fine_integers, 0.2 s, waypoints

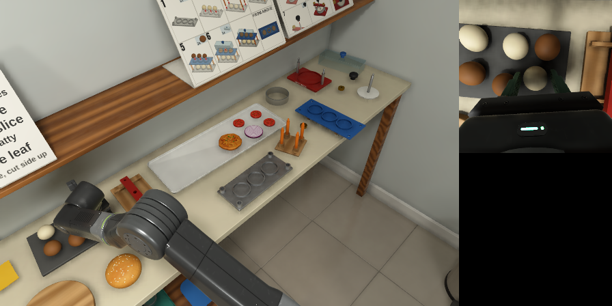R 678 477 31, 37 21 -91, 50 -86 0, 61. Base. Camera -69 207 935, 69 -19 -70, -32 -95 -5
67808,47721,3082,-28632,-7724,-6367,6066,0,0,0

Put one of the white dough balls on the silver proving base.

67803,47714,3087,-28616,-7718,-6393,3765,0,0,0
